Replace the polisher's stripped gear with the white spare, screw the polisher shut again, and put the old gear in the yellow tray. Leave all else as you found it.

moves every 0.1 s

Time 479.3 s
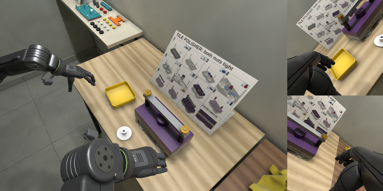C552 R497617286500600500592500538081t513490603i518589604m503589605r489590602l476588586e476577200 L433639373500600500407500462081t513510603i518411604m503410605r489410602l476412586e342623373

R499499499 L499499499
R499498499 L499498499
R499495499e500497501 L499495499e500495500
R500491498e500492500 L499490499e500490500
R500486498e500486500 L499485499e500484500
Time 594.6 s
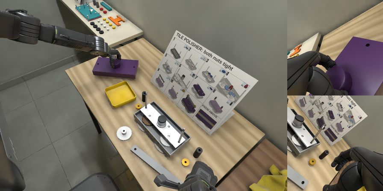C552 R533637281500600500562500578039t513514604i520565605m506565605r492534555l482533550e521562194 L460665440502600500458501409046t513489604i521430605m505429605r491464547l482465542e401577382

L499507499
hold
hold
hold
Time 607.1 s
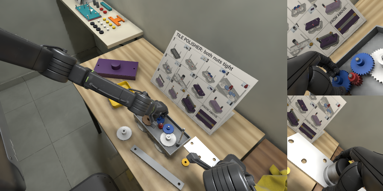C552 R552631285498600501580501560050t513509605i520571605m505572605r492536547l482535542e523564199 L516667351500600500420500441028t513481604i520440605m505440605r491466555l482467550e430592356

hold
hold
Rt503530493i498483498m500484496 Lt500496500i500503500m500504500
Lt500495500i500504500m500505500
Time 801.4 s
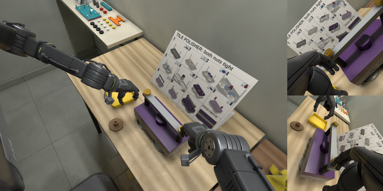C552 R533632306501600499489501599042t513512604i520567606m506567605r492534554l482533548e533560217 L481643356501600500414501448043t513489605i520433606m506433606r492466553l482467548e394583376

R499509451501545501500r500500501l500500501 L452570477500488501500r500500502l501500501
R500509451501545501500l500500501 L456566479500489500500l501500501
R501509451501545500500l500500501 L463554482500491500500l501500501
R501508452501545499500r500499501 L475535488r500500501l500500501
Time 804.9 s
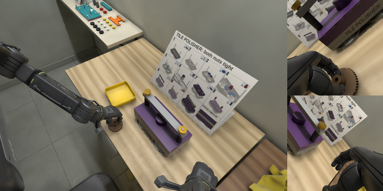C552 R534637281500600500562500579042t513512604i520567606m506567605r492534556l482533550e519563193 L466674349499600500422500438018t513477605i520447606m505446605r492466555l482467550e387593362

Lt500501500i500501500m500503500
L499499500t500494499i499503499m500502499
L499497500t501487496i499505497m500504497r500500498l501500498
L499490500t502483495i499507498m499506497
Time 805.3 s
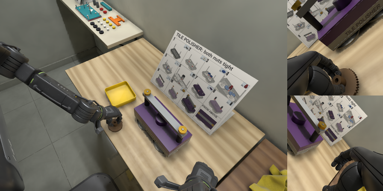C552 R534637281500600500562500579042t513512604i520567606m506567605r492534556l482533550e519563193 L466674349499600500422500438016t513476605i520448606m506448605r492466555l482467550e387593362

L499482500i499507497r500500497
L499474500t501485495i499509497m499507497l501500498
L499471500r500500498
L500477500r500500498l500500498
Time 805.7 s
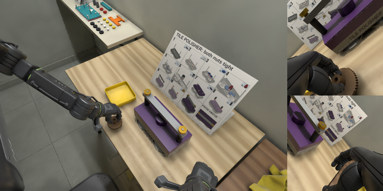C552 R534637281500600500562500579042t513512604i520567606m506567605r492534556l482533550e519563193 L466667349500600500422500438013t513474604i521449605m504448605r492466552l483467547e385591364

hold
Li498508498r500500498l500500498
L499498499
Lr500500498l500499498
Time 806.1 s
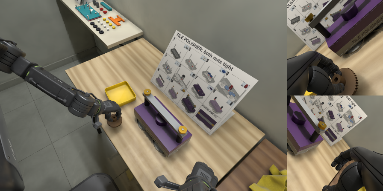C552 R534637281500600500562500579042t513512604i520567606m506567605r492534556l482533550e519563193 L466664349499600500422500438013t513474604i521449605m504448605r492467550l482467545e385591365

hold
L499499503
L500496521500499499500r500499499l500499499
L501491542500498499500e498483520
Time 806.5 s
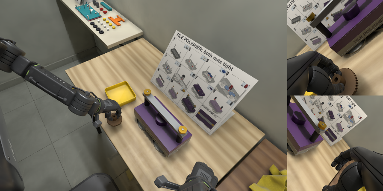C552 R534637281500600500562500579042t513512604i520567606m506567605r492534556l482533550e519563193 L467663352500600500422500437013t513474604i521449606m504448605r492466548l482466544e384590366

L501487562500497498500e496475527
L501485574500496498500e496471530
L501484580500496498500m501507497r500499499l500499499
L501483579500496498500
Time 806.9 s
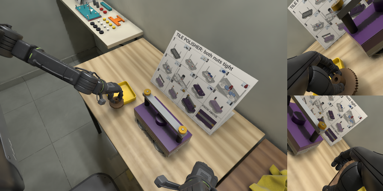C552 R534637281500600500562500579042t513512604i520567606m506567605r492534556l482533550e519563193 L468659375501600500424501435013t513474604i521449606m505448605r492465548l482465543e383582374

L501484571500496498500
L501487558501497498500
L500491538
hold
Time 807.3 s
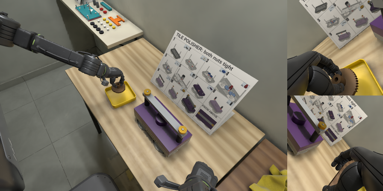C552 R534637281500600500562500579042t513512604i520567606m506567605r492534556l482533550e519563193 L468656392503600500426503432013t513474604i521449606m505448605r492465547l482464542e383576379

L500497507
hold
hold
hold
L499517498500500499500
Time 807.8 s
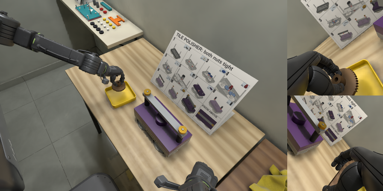C552 R534637281500600500562500579042t513512604i520567606m506567605r492534556l482533550e519563193 L468655393503600501427503432013t513474604i521449606m505448605r492465547l482464542e383575380

L498533497
L498544496499501498500
L498543497
L499535498t501486496i498509497r499499500e513517488
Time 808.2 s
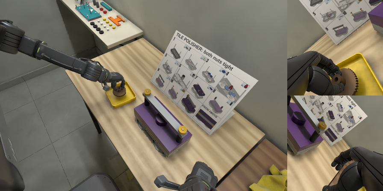C552 R534637281500600500562500579042t513512604i520567606m506567605r492534556l482533550e519563193 L468667393505600500426503433013t513474604i521449606m505448605r492465547l482464542e386581376

L499525498
hold
hold
hold
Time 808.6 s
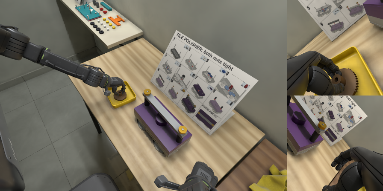C552 R534637281500600500562500579042t513512604i520567606m506567605r492534556l482533550e519563193 L468673392505600500426504433014t513475604i521449606m505448605r491464547l482464542e389584373

hold
L499500500
hold
Lt501489497i498507498m500505498
Lt500496499i499502499m500502499
Lt500501500i500499500m500499500
Lt500501500i500499500m500499500
Lt500502500i500498500m500498500
Lt500502500i500498500m500497500
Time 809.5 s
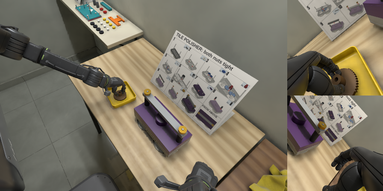C552 R534637281500600500562500579042t513512604i520567606m506567605r492534556l482533550e519563193 L468673392505600500426504433018t513477604i521447606m505446605r491464547l482464542e389584373

L499497500t500506500i500493500m500494500r500501501l500501501
L499483499t500510500i500487500m500489500r500500503l501502502
L499466499t500514500i499484500m500486500r500500504l500501503
L496446498t500510500r500501502l501502503
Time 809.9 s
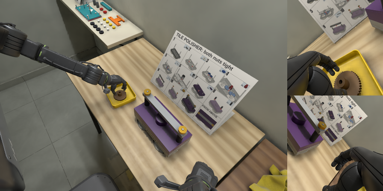C552 R534637281500600500562500579042t513512604i520567606m506567605r492534556l482533550e519563193 L468667392505600500426504433043t513488605i520432606m505433605r491464550l482466545e387582375

L493432496r500502504l500501504
L489424492500500500500l500500503e473456523
L486422489r500501504l500500503
L485427488r500500502
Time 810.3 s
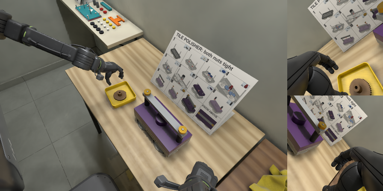C552 R534637281500600500562500579042t513512604i520567606m506567605r492534556l482533550e519563193 L465644391505600501426505432050t513492604i520429606m505430605r491467554l482467549e379570382

L486438489
L490457492r500500501l501500501
hold
L497490497
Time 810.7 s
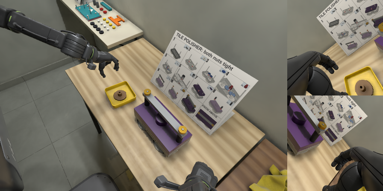C552 R534637281500600500562500579042t513512604i520567606m506567605r492534556l482533550e519563193 L462631388505600500426504433050t513492604i520429606m505430605r491466556l482467550e373561385

hold
hold
hold
hold
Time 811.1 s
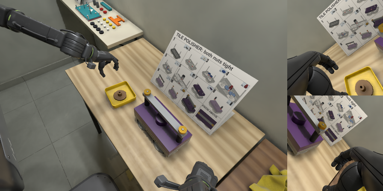C552 R534637281500600500562500579042t513512604i520567606m506567605r492534556l482533550e519563193 L462631388505600500426504433050t513492604i520429606m505430605r491466556l482467550e373560385

hold
hold
hold
hold
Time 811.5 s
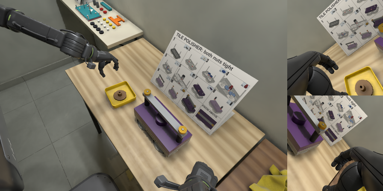C552 R534637281500600500562500579042t513512604i520567606m506567605r492534556l482533550e519563193 L462631388505600500426504433050t513492604i520429606m505430605r491466556l482467550e373560385

done
